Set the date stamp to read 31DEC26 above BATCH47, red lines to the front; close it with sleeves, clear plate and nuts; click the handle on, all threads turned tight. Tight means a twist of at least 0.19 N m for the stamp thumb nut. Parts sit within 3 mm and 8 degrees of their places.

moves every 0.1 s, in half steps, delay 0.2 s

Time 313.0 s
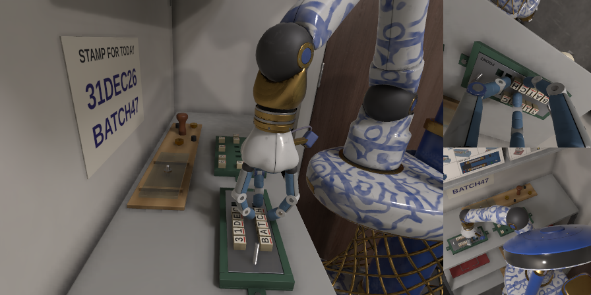C524 R520567337500600500501500400030t500477647i520512647m480512647e574457376

hold
R500496500
R499476504
R498454512t500503500i498499500m503499500
R491454546t500505500i496498500m505498500
R486468580
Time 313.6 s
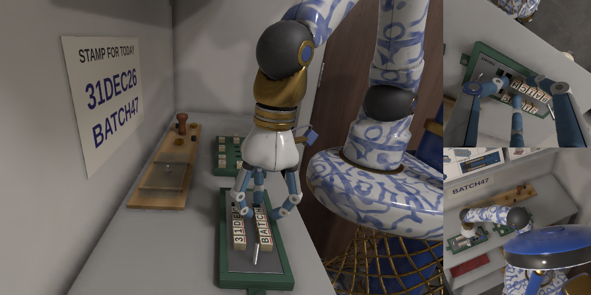C524 R520565337500600500501500400035t500475647i522513646m478512647e575456376

R481484599i496498500m503498500
R482492604t500503499i497498499m504497498
R480498603t500501500i499499500m500499500
R480500603
R479500605t500499501
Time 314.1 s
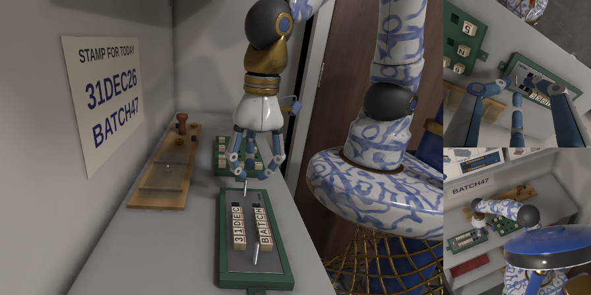C524 R517557357500600500501500400024t500480646i518511646m483510647e579452387

R481500606
R481500606
R479500605
R480500603
R480500603e484506516
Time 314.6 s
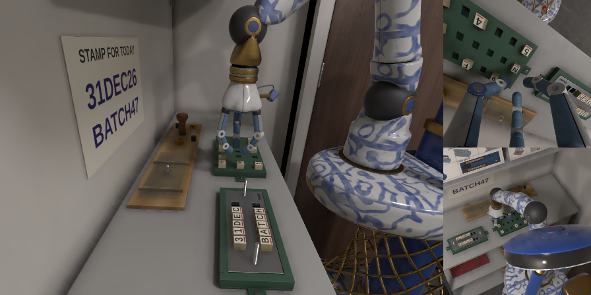C524 R512557384500600499501499400024t500480647i518510646m483509647e579450395

R480500603
R480504603
R484514598
R485524583
R491530552
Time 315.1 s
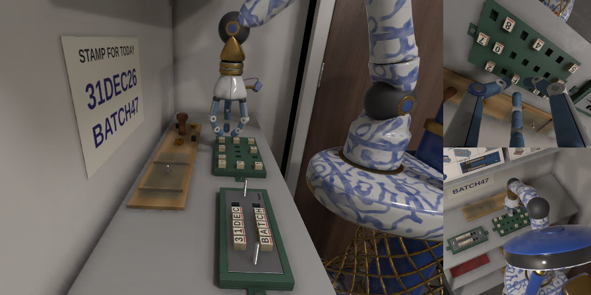C524 R506558414500600499501499400024t500480647i518510646m483509647e573453402

R495530521
R501522504
R500510500
R501502498
hold
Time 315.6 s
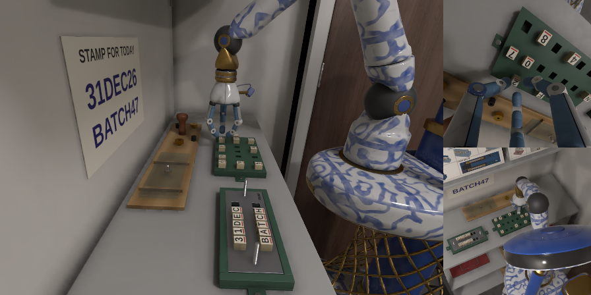C524 R504565423500600499501499400024t500480647i518510646m483509647e568455404

R500500500
hold
R500502500
R500510500
R500518500
R500518500
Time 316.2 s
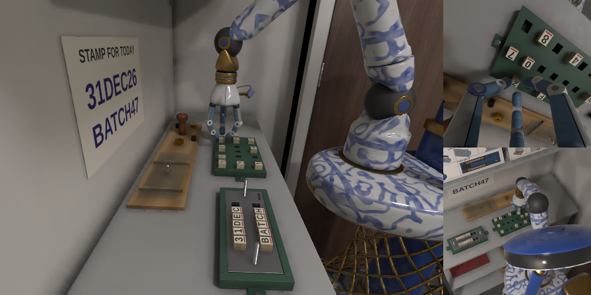C524 R504566423500600500501500400024t500480647i518510646m483509647e567455404

R500514500
hold
hold
Rt500504500i498499501m503499500
Rt500506500i496498501m505498500
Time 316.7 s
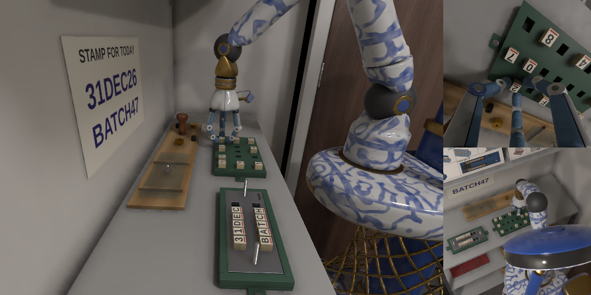C524 R504569423500600500501500400024t500480647i518510646m483509647e565456404

Rt500506500i496498500
Rt500501500i495497500m502499500
Rt500503499i498499499m502498499
Rt500506497i495497497m506496497
hold
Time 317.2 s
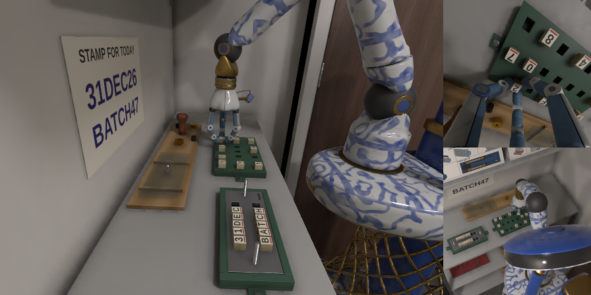C524 R504569423500600500501500400018t500483648i515509648m485509647e566456404

R500496500
R500488500t500505498
R500480500
R501472498
R502456488
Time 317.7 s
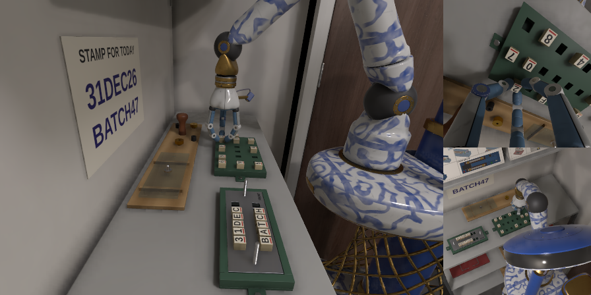C524 R504567423500600500501500400017t500485647i514509647m486508647e566456404

R503442473
R505448441
R507466410
R507484392
R508494389
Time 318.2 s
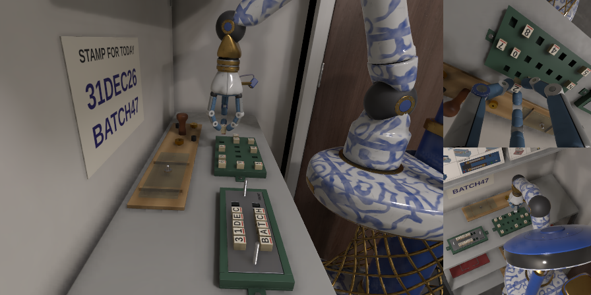C524 R505556414499600500501500400017t500485647i514509647m486509647e573452402

R509498387
R509500387
R509500387
R508500389e498504463
R508500389
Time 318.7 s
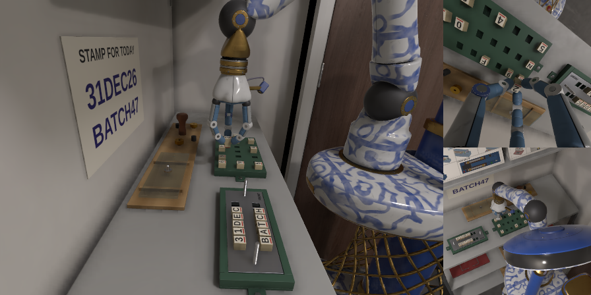C524 R507554385500600501501501400017t500485647i514509647m486509647e577451395

R509500387
R508500389
R509502391
R508520401
R507538418
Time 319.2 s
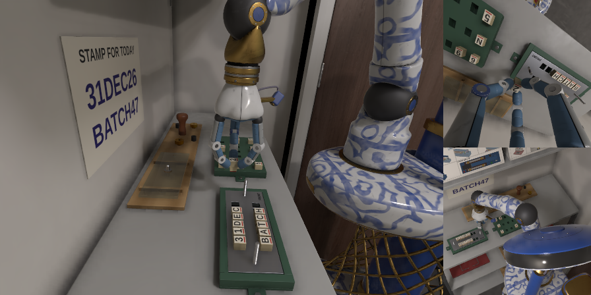C524 R509555355500600501501501400017t500485647i514509647m486509647e575453385

R503546453
R501538484
R500524500
R499510502
R500504500
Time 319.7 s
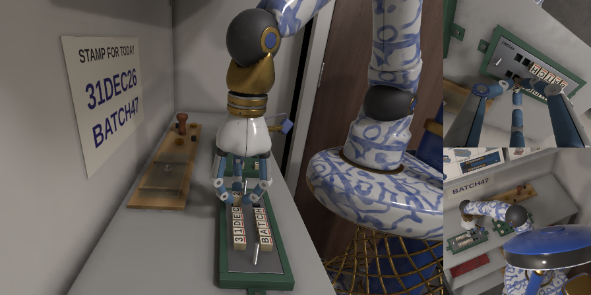C524 R510564341500600501501501400017t500485647i514509647m486509647e570458377

R500500500
hold
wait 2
R499502502
R501506503
R502510501
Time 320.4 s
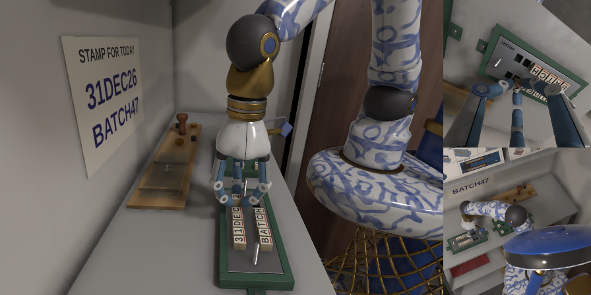C524 R510565341500600500501500400017t500485647i514509647m486509647e570459376

R500510500
R500506500
hold
hold
R500500500
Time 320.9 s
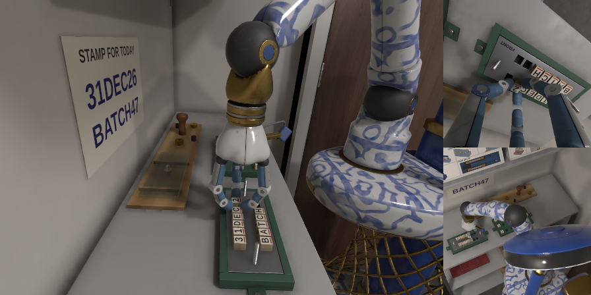C524 R510566341500600500501500400017t500485647i514509647m486509647e569459376

Rt500503499i497498499m504497498
Rt500501500i499499500m502499500
Rt500499500i501500500m499500500
Rt500499500i501501500m499501500
Rt500498499i502501499m498501499
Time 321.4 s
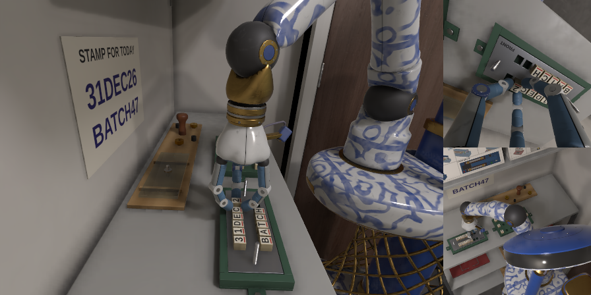C524 R510567341500600500501500400018t500484648i515509647m485509648e569459376

Rt500498500i502502500m498501500
Rt500494500i505503500m495503500
Rt500493500i506503500m494503500
Ri504502500
hold
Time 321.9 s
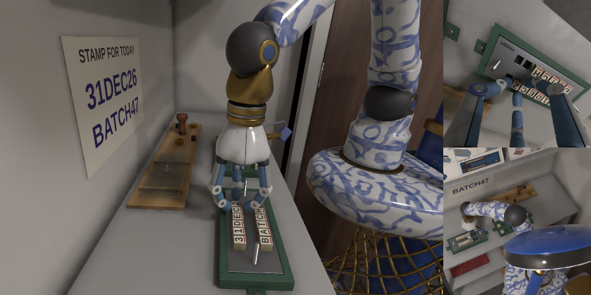C524 R510567341500600500501500400026t500479647i518511647m482511647e569459376

hold
hold
R502496501
R501474503
R504452512t500504500i497498500m503498500
R510454546t500503499i497498499m503498499
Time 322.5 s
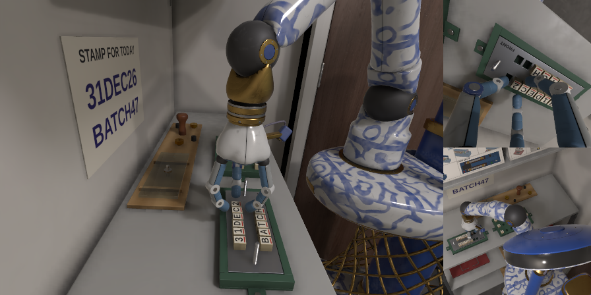C524 R511566342500600500501500400034t500475647i521512647m478513647e569459376

R519468580t500505498i495497498m506497498
R525484601t500501500i499500500m501499500
R526494606t500503499i497498499m504498499
R526500606t500500501i500500501m500500501
R525500608t500501499i498499499m502499499
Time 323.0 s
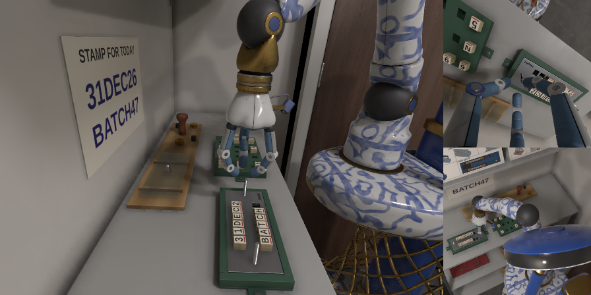C524 R515557359499600500501500400025t500479646i518510646m482510646e577452386

R527500608t500502499i497498499m503498499
R526500606t500501500i499500500m501499500
R526502606t500502500i498499499m503498499
R526504606i499499500
R524512599t500499501i502501501m498501501
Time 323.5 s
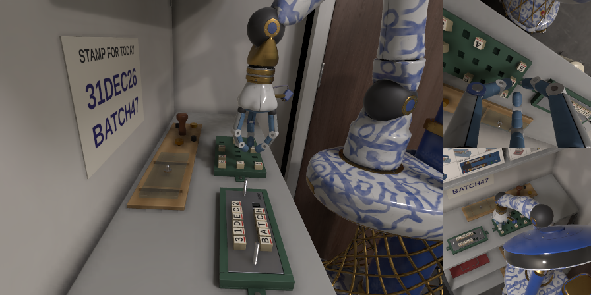C524 R522558389500600499501499400020t500481646i515509645m485509646e588448398

R521524587
R513532555
R505532523
R501522504
R500510500
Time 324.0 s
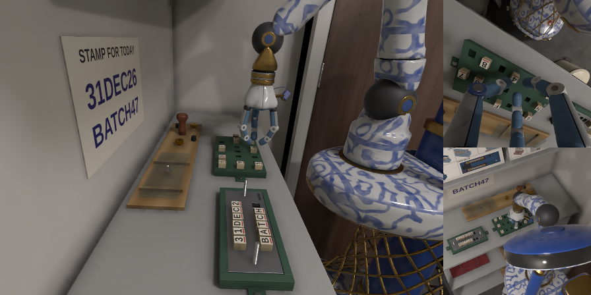C524 R527563407500600499501499400023t500481647i517510646m483509646e589447402

hold
hold
hold
R500510500
R500520500
R500520500
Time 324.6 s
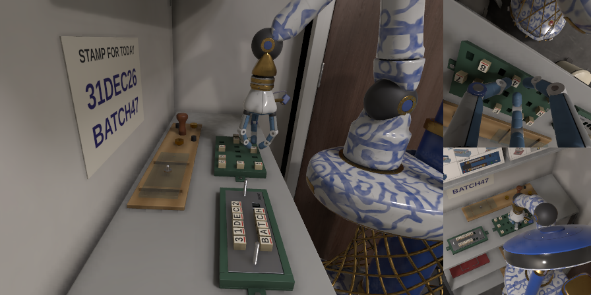C524 R527565407500600500501500400023t500481647i517510646m483510647e587448401

R500512500
R500506500
hold
hold
Rt500503500i498499500m502499500
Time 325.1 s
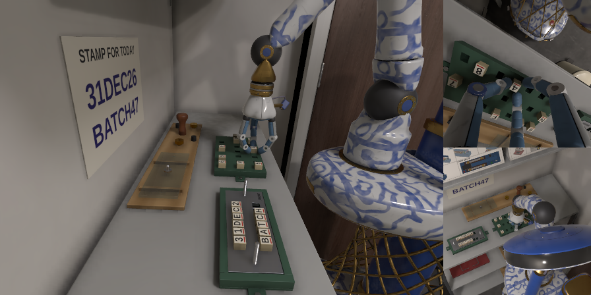C524 R527569407500600500501500400023t500481647i517510646m483510647e584449401

Rt500505500i496498500m504498500
Rt500505500
Rt500503500i496498500m505498500
Rt500502499i498499499m503499499
Rt500504498i496498498m505497497
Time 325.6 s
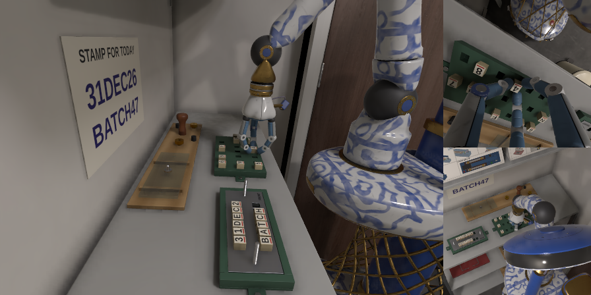C524 R527569407500600500501500400018t500484647i515509647m485509647e584449401

hold
R500496500
R500488500m504498498
R500480500
R501472498
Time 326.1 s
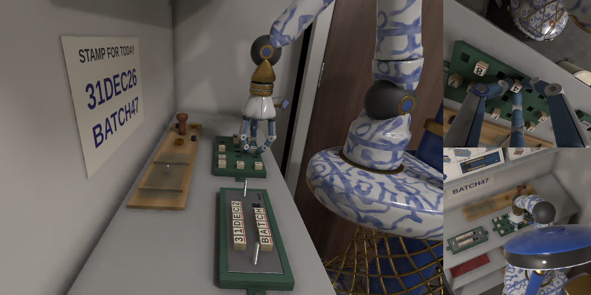C524 R527568407500600500501500400017t500484647i515509647m486508647e585448401

R499456491
R499444477
R495450446
R493464415
R488480397
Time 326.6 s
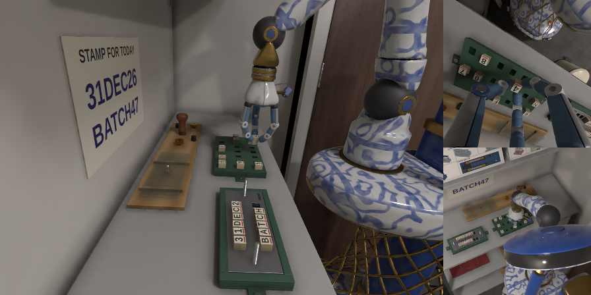C524 R527558404499600500501500400017t500484647i515509647m486508647e591447402

R490492393
R490500393
R490502391
R490500391e475510462
R490500391
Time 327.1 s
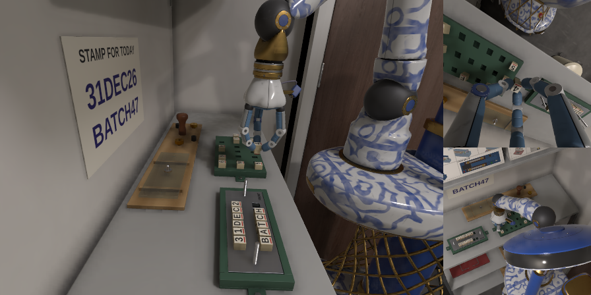C524 R524554377500600501501501400017t500484647i515509647m486508647e590447397

R490500391
R490504398
R491522408
R491540425
R496544456i497497498m503497498
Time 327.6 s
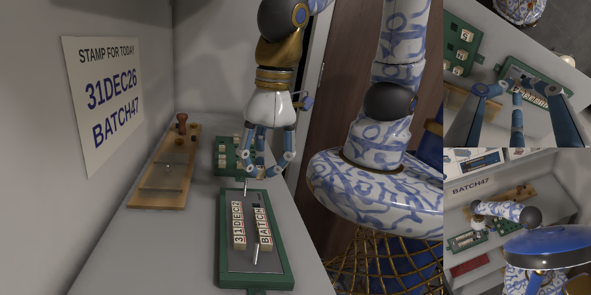C524 R521555349500600501501501400017t500484647i515509647m486508647e582451386

R499538485
R500522500
R499510502
hold
hold
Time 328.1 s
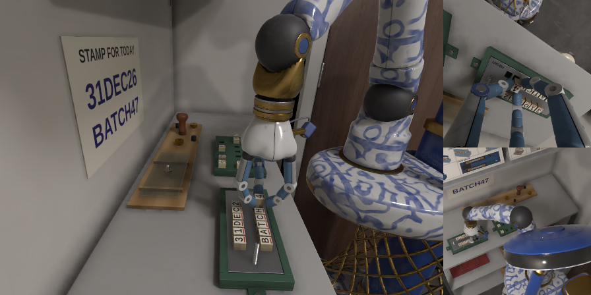C524 R520564341500600500501500400017t500484647i515508646m485508646e575455379

hold
R499504502
R501508503
R502512501
R500510500
R500506500
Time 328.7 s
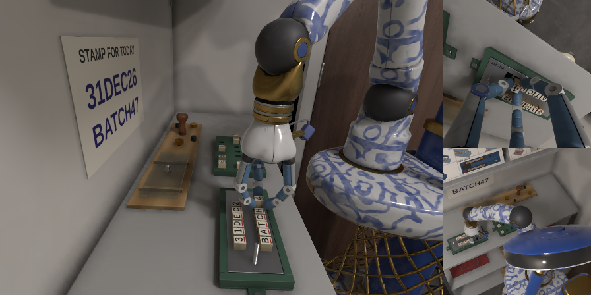C524 R521566341500600500501500400017t500484647i515508646m485508646e575455379

R500502500
hold
hold
Rt500502499i498499499m501499499
Rt500501500i499500500m501500500
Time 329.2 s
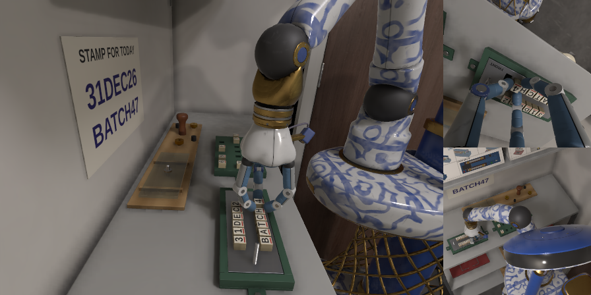C524 R521567341500600500501500400017t500484647i515508646m485508646e574456378

Rt500499500i501500500m499500500
Rt500498500i502501500m499501500
Rt500497500i502501500m498501500
Rt500497500i503502500m497502500
Rt500493500i506503500m494503500
Ri504503500m495503500
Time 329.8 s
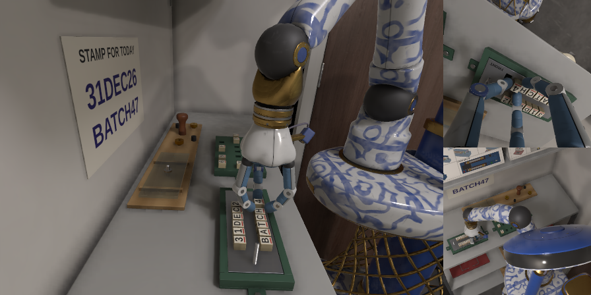C524 R521567341500600500501500400021t500482647i516509646m484509646e574456378

Ri503502500
hold
R499486502
R498462506
R491450527t500505499i496498500m504498500
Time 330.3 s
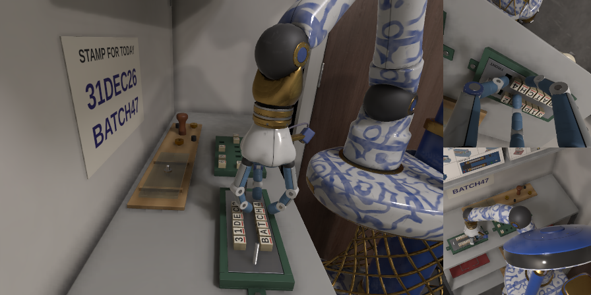C524 R521567341500600500501500400033t500475647i521512646m478512647e574456378

R477460562
R464476589t500502500i498499500m502499500
R460490600t500504499i496497498m504498498
R461498603t500501500i499499500m502499500
R461502603t500503499i496498499m504498499
